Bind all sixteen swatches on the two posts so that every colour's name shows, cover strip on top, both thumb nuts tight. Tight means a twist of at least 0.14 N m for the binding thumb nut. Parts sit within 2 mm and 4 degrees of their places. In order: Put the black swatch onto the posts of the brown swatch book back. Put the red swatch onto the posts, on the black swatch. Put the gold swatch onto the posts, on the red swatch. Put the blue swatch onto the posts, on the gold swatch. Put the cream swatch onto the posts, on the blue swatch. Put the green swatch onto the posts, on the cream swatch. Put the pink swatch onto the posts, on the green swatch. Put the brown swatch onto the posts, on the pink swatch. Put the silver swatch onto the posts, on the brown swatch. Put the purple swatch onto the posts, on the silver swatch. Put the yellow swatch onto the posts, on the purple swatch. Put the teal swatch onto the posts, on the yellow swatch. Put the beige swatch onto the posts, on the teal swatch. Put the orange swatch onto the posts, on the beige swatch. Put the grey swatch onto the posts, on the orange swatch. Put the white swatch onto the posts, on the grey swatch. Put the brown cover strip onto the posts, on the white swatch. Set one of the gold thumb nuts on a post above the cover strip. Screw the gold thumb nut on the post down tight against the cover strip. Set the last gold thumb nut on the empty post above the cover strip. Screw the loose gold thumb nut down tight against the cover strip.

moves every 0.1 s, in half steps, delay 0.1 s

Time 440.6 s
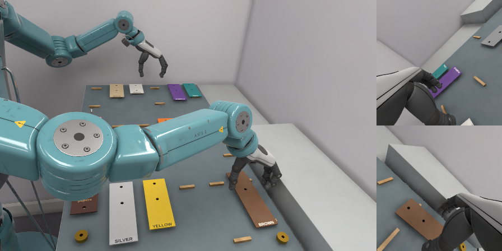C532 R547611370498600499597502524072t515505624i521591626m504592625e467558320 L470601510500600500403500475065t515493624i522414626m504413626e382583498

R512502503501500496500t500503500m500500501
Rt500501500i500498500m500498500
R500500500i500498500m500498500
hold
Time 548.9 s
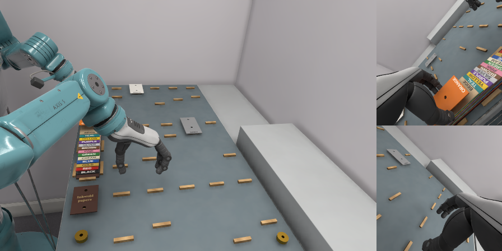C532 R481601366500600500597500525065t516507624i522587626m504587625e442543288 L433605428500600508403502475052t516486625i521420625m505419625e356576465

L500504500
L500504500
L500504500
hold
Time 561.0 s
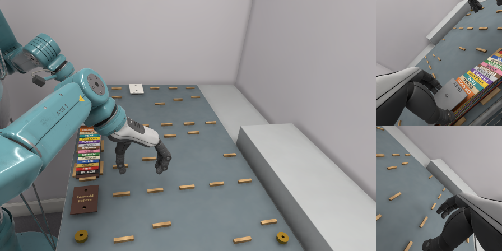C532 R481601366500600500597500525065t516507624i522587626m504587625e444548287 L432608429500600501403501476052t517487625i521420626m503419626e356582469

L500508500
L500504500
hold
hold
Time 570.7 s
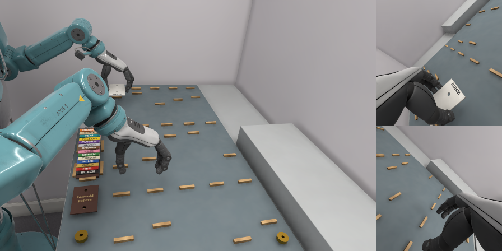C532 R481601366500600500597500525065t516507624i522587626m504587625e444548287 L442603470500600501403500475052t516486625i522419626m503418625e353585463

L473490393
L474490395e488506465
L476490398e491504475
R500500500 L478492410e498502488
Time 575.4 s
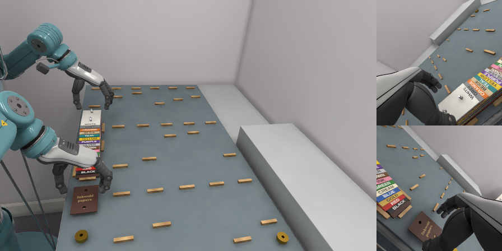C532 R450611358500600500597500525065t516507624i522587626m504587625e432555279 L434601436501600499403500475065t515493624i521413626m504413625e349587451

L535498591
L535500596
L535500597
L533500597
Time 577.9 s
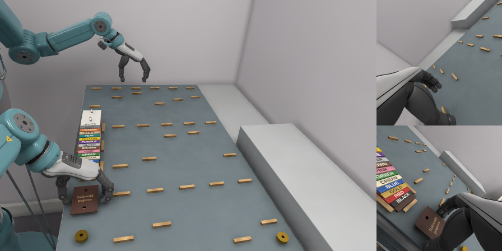C532 R450620358500600499597500525065t516507624i522587626m504587625e430558279 L454601493500600500403500475065t515493624i521413626m504413625e363576480

Rt501508500i499494500m500501500
Rt501509500i500494500m500495500
Rt501508500i500494500
Rt500505500i500495500
Rt500506500i500495500m500496500
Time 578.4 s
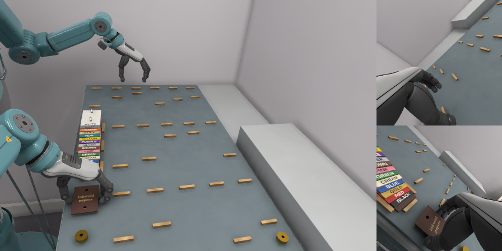C532 R450620358500600499597500525054t517514625i521582626m504584625e430558279 L454601493500600500403500475065t515493624i521413626m504413625e363576480

Rm500496500
Rm499495500
hold
hold
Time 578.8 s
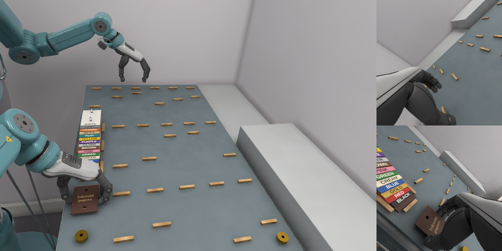C532 R450620358500600500597500525052t516514625i522581626m504581626e430558279 L454601493500600500403500475065t515493624i521413626m504413625e363576480

R500486500e507492498
R499470502e512486498
R499452508e516488504
R495442519e518496514
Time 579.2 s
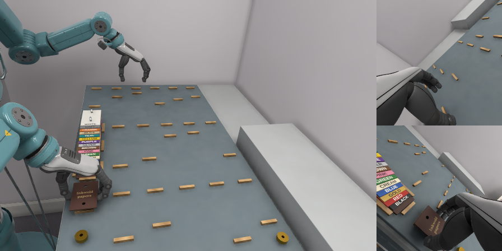C532 R450615358500600500597500525052t517513625i522581626m503581626e432557279 L454601493500600500403500475065t515493624i521413626m504413625e363576480

R489444545e526514543
R483452571e532528577
R478468588e530538600
R475484596e521538611
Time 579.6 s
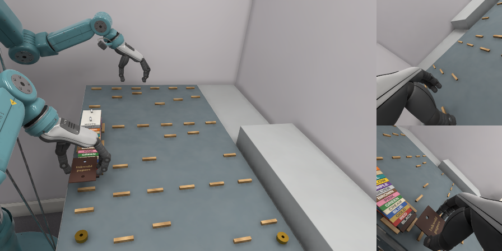C532 R447604369500600500597500525052t517513625i522581626m503581626e437559288 L454601493500600500403500475065t515493624i521413626m504413625e363576480

R476492600e512534617
R475492602e506528616
R473492601e498520613
R474492599e492512608
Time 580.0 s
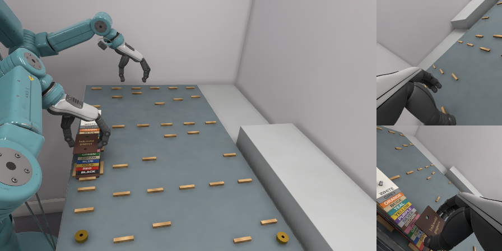C532 R442602391500600499597500525052t517513625i522581626m503581626e440566313 L454601493500600500403500475065t515493624i521413626m504413625e363576480

R476492600e486506606
R476492600e481500602
R476492598e481490598
R477494592e490474591
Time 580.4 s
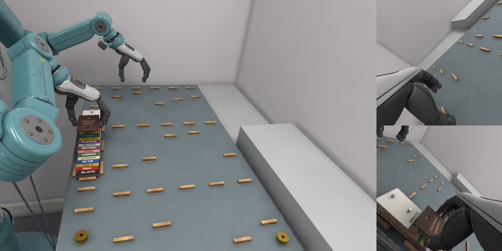C532 R437601412500600499597500524052t517513625i522581626m503581626e437568336 L454601493500600500403500475065t515493624i521413626m504413625e363576480

R479494580e492472576
R483496564e485480561
R488504547
R492512531
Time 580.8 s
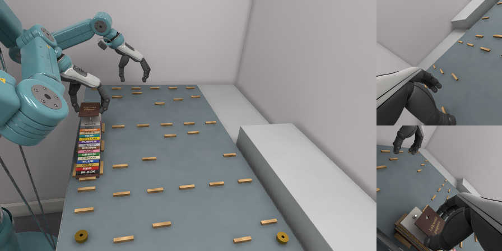C532 R432600428500600499597500524052t517513625i522581626m503581626e434563354 L454601493500600500403500475065t515493624i521413626m504413625e363576480

R495518517
R499520508
R499512504
hold
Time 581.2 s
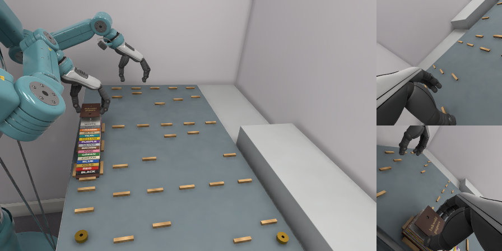C532 R432604432500600499597500525052t517513625i522581626m503581626e431563357 L454601493500600500403500475065t515493624i521413626m504413625e363576480

hold
R500504500
R502506501498498499500
R502506501
R500504500
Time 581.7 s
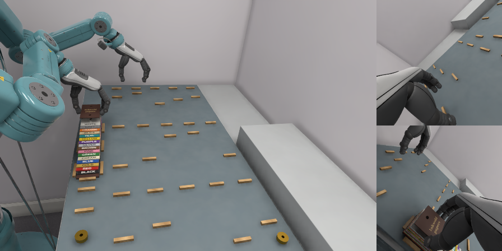C532 R432605432501600499597500525052t517513625i522581626m503581626e431563357 L454601493500600500403500475065t515493624i521413626m504413625e363576480

R500506500
R500506500
R500504500
R500504500
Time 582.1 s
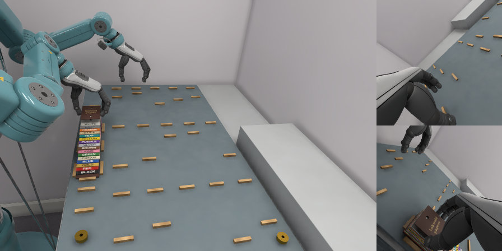C532 R432606432501600499597500526052t517513625i522581626m503581626e431564357 L454601493500600500403500475065t515493624i521413626m504413625e363576480

R500504500
R500504500
hold
hold
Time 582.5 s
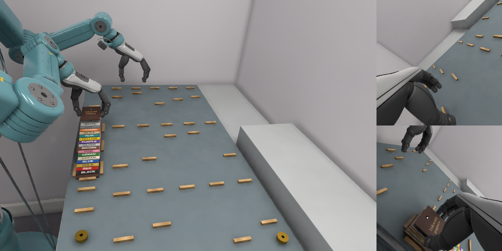C532 R432606432501600499597500525052t517513625i522581626m503581626e431564357 L454601493500600500403500475065t515493624i521413626m504413625e363576480

hold
R500504500
R500508500
R500508500
R500506500
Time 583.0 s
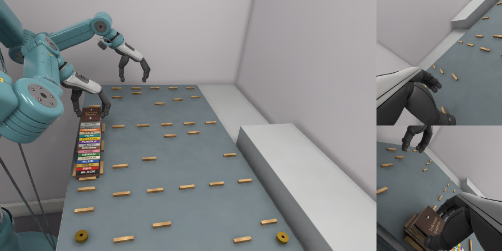C532 R432607432501600498597500525052t517513625i522581626m503581626e430564357 L454601493500600500403500475065t515493624i521413626m504413625e363576480

R500504500
hold
hold
Rt500503500i500498500m500498500
Rt500499500i500500501m500500501
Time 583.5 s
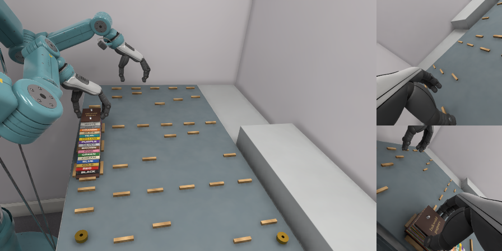C532 R432608432501600499597500525052t517513625i522581626m503581626e430564357 L454601493500600500403500475065t515493624i521413626m504413625e363576480

Ri500501500m500501500
Rt500498500i500502500m500502500
Rt500498500i500503499m500503499
R500500500t500497500i500503500m500503500
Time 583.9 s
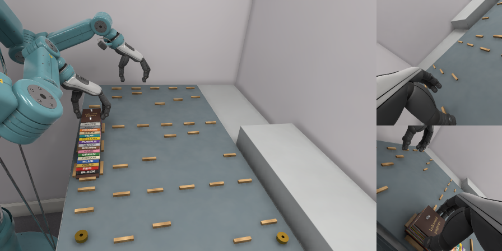C532 R432608432501600499597500525055t516512625i522582626m503582626e430565357 L454601493500600500403500475065t515493624i521413626m504413625e363576480

Rt500495500i500504500m500505500
R500498500t499496500m501503500
R500490500m501502499
R500480500
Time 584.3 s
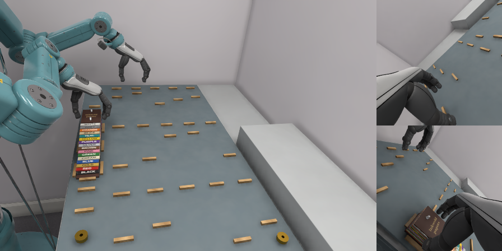C532 R432608432501600499597500525064t516507625i522586626m503587626e430565356 L454601493500600500403500475065t515493624i521413626m504413625e363576480

R500472500
R500470500
R500474500
R500480500e509490506
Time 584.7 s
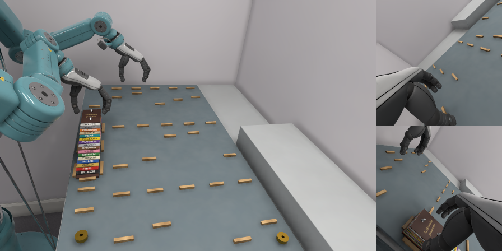C532 R432603432501600499597500525065t516507625i522587626m504587625e431563357 L454601493500600500403500475065t515493624i521413626m504413625e363576480

Re507492505
hold
R498500499
hold
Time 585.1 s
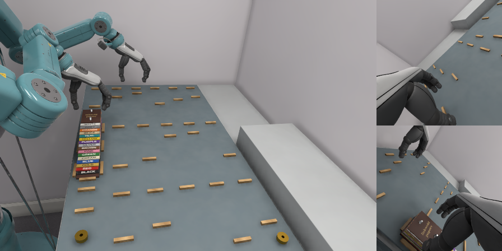C532 R432600432501600499597500525065t516507625i522587626m504587625e432562358 L454601493500600500403500475065t515493624i521413626m504413625e363576480

hold
Rt499498500i500503500m500501500
Rt499492500i501509501m501506501
Rt500486499i501512500m501513501
Rt500485498i502514498m502516500
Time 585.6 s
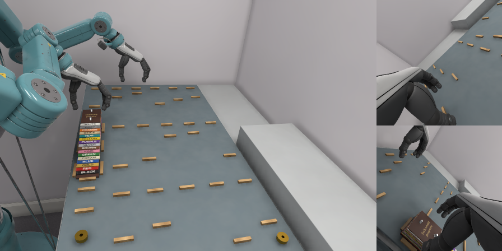C532 R432600432501600499597500525072t515504625i522591626m504589626e432562358 L454601493500600500403500475065t515493624i521413626m504413625e363576480

Rt500489498m502512499
hold
hold
Ri500501500m500501500
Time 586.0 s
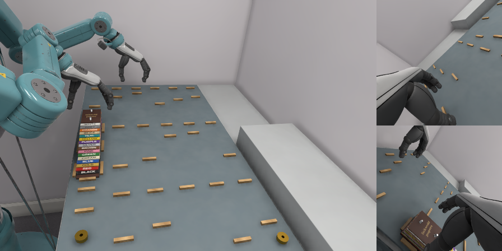C532 R432600432501600499597500525096t515488623i524605624m507606625e432562358 L454601493500600500403500475065t515493624i521413626m504413625e363576480

hold
R503498499t500503501i500494501m500497500
R509490495t500508501i500488501m500491500
R515484489t500511501i500489500m500488500
R533492476t500512501i500493499m500488500e527490476
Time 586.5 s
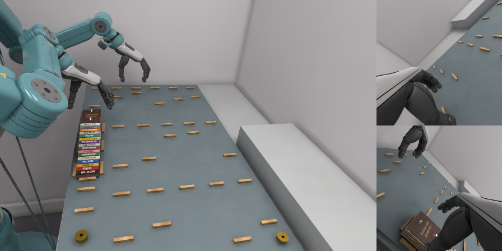C532 R432599431501600499597500526094t515491624i524598627m507602625e433562357 L454601493500600500403500475065t515493624i521413626m504413625e363576480

R553502463500502500500t500512500i500492499m500488500e544480459
R571506451t500511500i500489500m500488500e550480444
R582508444500502500500t500511500i500488500m500488500e544488431
R586508439t500511500i500488500m500488500e537492427
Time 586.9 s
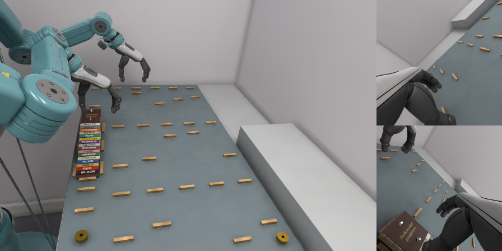C532 R443599424501600499597500525064t515506625i524586625m507586625e441559349 L454601493500600500403500475065t515493624i521413626m504413625e363576480

R587510437500502500500t500510500i500495500m500495500e531490426
R589510438500504500500t500498500e527488427
R591508439t500502500i500497500m500497500e521488431
R589508438500502500500t500501500i500498500m500497500e511494433
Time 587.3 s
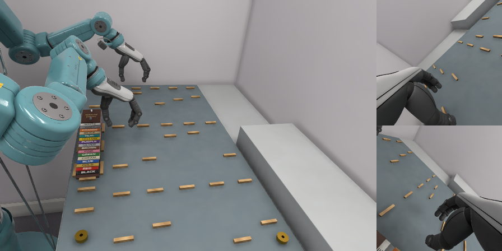C532 R462601411501600499597500523045t515516625i524576625m507577625e448557333 L454601493500600500403500475065t515493624i521413626m504413625e363576480

R587510437500502500500t500505500i500498500
R587510437i500498500m500498500
R589510438500502500500t501507499i500496499m500497499
R589510438t500501500i501500500m500501500
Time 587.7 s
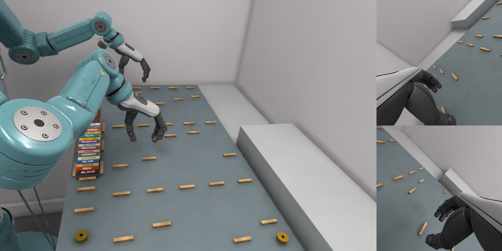C532 R480603398500600499598500522040t515519625i524573625m507573625e450555319 L454601493500600500403500475065t515493624i521413626m504413625e363576480

R589508438501504498500i500502500
R589508438m500502500e509478465
R589508438500502500500t500499500i500501500
R589508438500502500500
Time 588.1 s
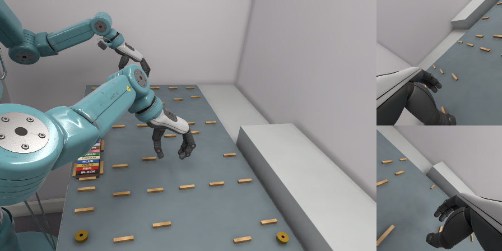C532 R500605384501600499598500520038t515520625i524574625m507574625e452551310 L454601493500600500403500475065t515493624i521413626m504413625e363576480

R586508439
R587510437501502498500
R587510437500504500500
R585508441
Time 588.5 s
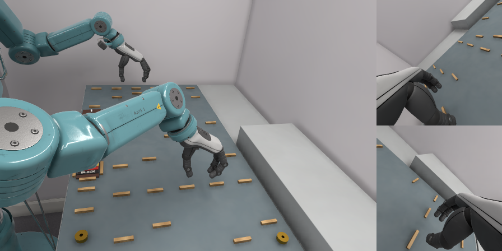C532 R519607371500600499598500518039t515520625i524574625m507574625e453547307 L454601493500600500403500475065t515493624i521413626m504413625e363576480

R580506445501502498500
R568508452
R556506462499502497500
R541504473
